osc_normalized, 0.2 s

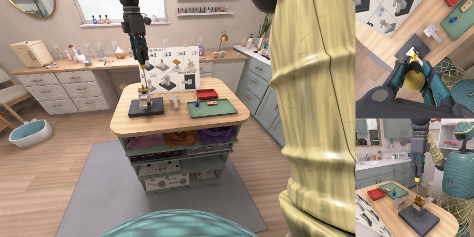R 775 115 301, 0 -1 -100, -83 -56 1, 31. Base. Camera 131 -33 463, 76 -2 -65, -4 -100 -2

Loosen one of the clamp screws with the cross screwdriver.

[0.004, 0.005, 0.000, 0.000, -0.004, 0.664, 1.00, 0.000, 0.000, 0.000]
